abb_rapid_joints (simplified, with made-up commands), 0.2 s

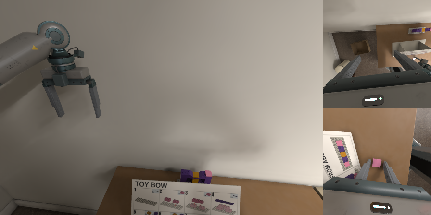R joints 38 43 -95 134 -146 89 23, 276 -169 773, 0 0 -100, -94 33 0, 48. L joints 98 47 -70 95 -81 115 -128, 599 313 1278, 0 0 -100, 0 -100 0, 128. Torso joints 818. Base. Camera 146 2 1568, 86 1 -50, 2 -100 0
T_ROB_R: MoveAbsJ [37.9,42.7,-94.9,133.9,-145.7,88.8,22.8], v10, fine, tool0;
T_ROB_R: g_MoveTo 47.7;
T_ROB_L: MoveAbsJ [98.4,46.6,-69.9,95.3,-81.1,115.3,-128.2], v10, fine, tool0;
T_ROB_L: g_MoveTo 128.0;
Set_torso [818.2];
Set_base [0.0,0.0,0.0];

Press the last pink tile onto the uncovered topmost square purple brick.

T_ROB_R: MoveAbsJ [37.9,42.7,-94.9,133.9,-145.8,88.7,22.8], v10, fine, tool0;
Set_base [-0.2,-0.2,0.0];
